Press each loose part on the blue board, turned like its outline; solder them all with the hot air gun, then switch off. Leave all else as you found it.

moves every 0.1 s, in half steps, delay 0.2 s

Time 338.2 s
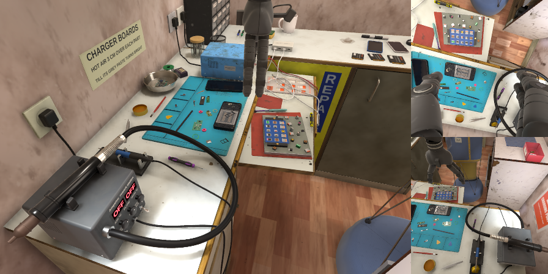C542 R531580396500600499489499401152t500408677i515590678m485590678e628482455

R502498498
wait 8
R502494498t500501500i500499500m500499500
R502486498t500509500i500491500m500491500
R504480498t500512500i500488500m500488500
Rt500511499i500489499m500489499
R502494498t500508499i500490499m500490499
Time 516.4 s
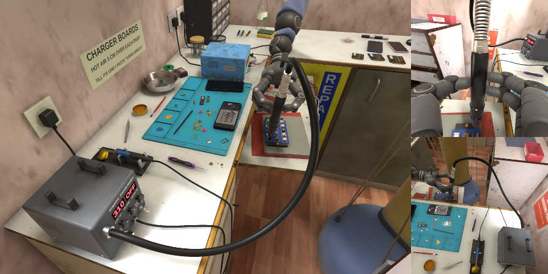C542 R552611394482536408402500519026t500474658i515521660m485522660e610507546

hold
hold
hold
hold
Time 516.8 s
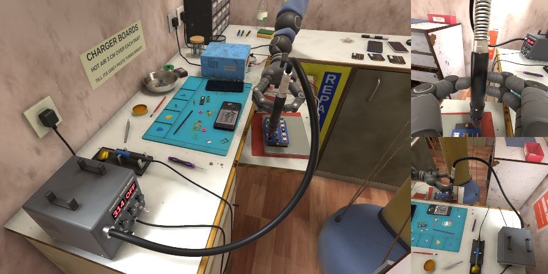C542 R552611394482536408402500519026t500474658i515521660m485522660e610507546

hold
hold
hold
hold
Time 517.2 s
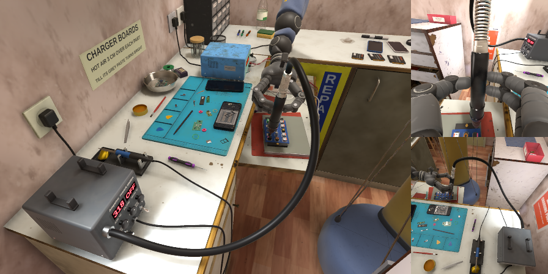C542 R552611394482536408402500519026t500474658i515521660m485522660e610507546

hold
hold
hold
hold
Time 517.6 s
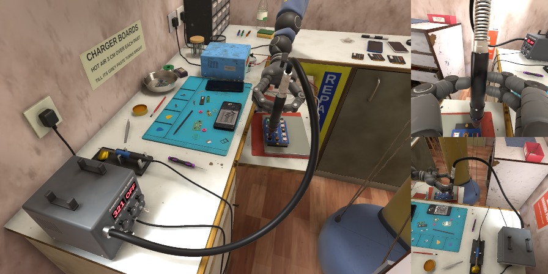C542 R552611394482536408402500519026t500474658i515521660m485522660e610507546

hold
hold
hold
hold
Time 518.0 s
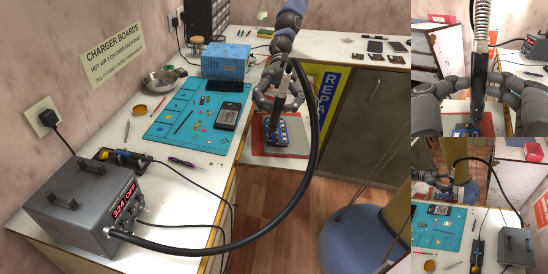C542 R552611394482536408402500519026t500474658i515521660m485522660e610507546

Rt500512496i500486491m500489495
hold
hold
hold
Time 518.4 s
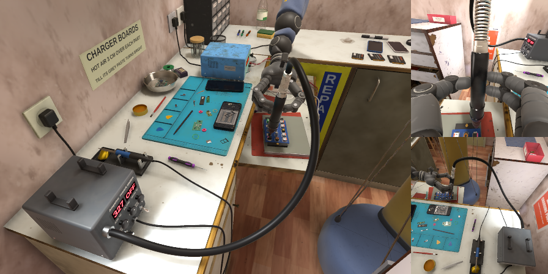C542 R552611394482536408402500519026t500474659i515521659m485522660e610507546

hold
hold
R504500512
R506502523
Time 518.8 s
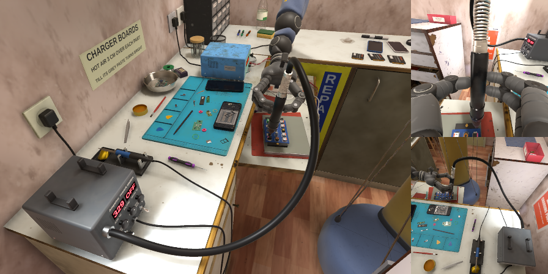C542 R552611394482536408402500519026t500473659i515521659m485522660e610507546

R507502529
R506502527
R505500517
hold
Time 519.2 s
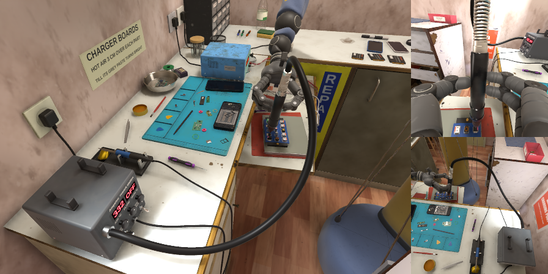C542 R553612398482536408402500519026t500473659i515521659m485522659e612505547

hold
hold
hold
hold
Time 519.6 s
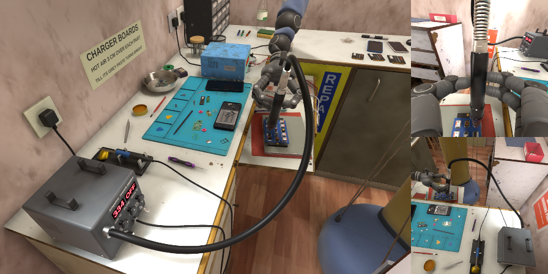C542 R553612400482536408402500519026t500473659i515521659m485522659e613504548

hold
hold
hold
hold
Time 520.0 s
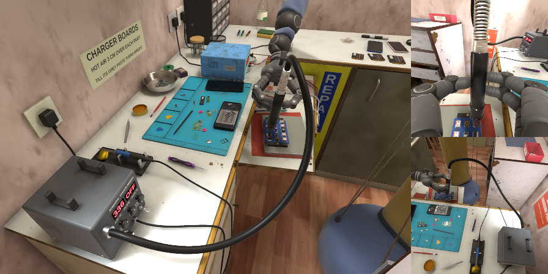C542 R553612400482536408402500519026t500473659i515521659m485522659e613504548

hold
hold
hold
hold
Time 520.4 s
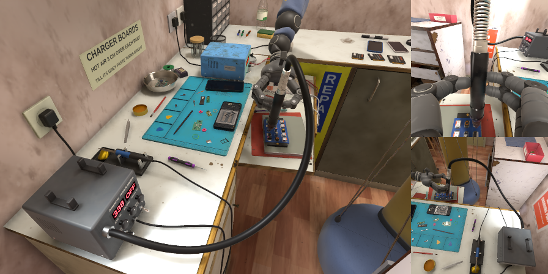C542 R553612400482536408402500519026t500473659i515521659m485522659e613504548

Rt500513495i500487492m500490496
hold
hold
hold
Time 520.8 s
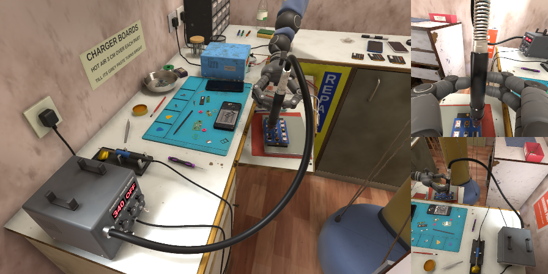C542 R553612400482536408402500519026t500473659i515521659m485522659e613504548

hold
hold
hold
hold
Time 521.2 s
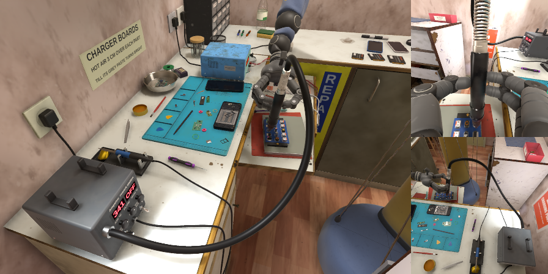C542 R553612400482536408402500519026t500473659i515521659m485522659e613504548

hold
hold
hold
hold
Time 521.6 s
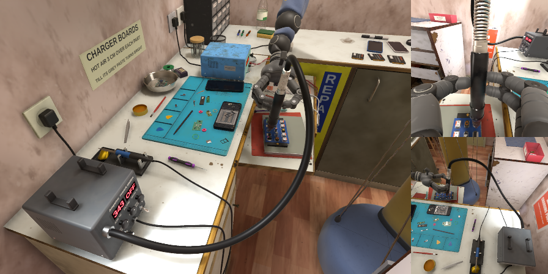C542 R553612400482536408402500519026t500473659i515521659m485522659e613504548

hold
hold
hold
R504492512
